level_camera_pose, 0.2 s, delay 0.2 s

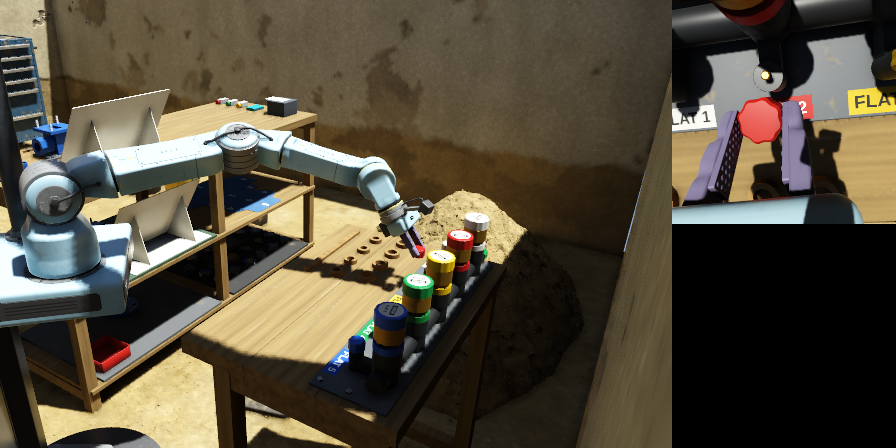R 199 579 1148, 52 81 -28, -44 -2 -90, 31. Base. Camera 674, 1 41 91, 100 -3 0
R550645537552581472456498410031 B500500500

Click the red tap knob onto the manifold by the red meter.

R551645537552581471454498411022
